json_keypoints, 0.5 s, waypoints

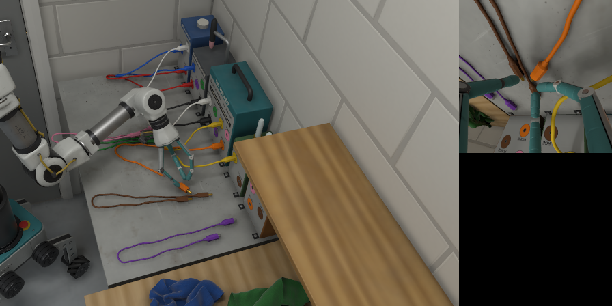R 404 -579 57, -2 -56 -83, 100 -4 0, 23, tips 0 -35 199, 8 4 200, -8 4 199. Base. Camera -438 -1157 1372, 59 30 -75, 58 -81 13
{"arm": {"points": [406.7, -512.1, 156.7, 383.1, -578.3, 57.2, 425.8, -580.0, 57.3], "thumb": [0.0, -35.4, 199.2], "index": [8.1, 4.3, 199.6], "middle": [-7.7, 4.1, 199.3]}, "base": [0.0, 0.0, 0.000]}

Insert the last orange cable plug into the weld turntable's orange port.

{"arm": {"points": [417.5, -512.5, 129.8, 394.6, -578.9, 30.2, 436.9, -580.1, 30.3], "index": [8.5, 4.4, 199.6], "middle": [-8.0, 4.3, 199.2]}, "base": [0.0, 0.1, 0.000]}
